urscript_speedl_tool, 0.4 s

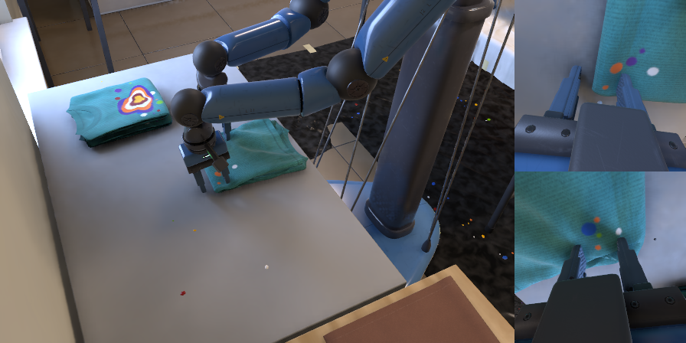R -102 802 925, 0 100 0, -94 0 -33, 42. L -99 808 777, 14 99 6, 92 -16 36, 47. Base. Camera 832, 0 71 71, 100 0 0

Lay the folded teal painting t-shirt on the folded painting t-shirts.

speedl(in_tool([0.000, 0.000, 0.003, 0.00, 0.00, 0.00]), a=5) # right
rq_move(140) # right
speedl(in_tool([0.000, -0.001, 0.014, 0.00, 0.00, 0.00]), a=5) # left
rq_move(126) # left
set_base([0.000, 0.000, 0.000])
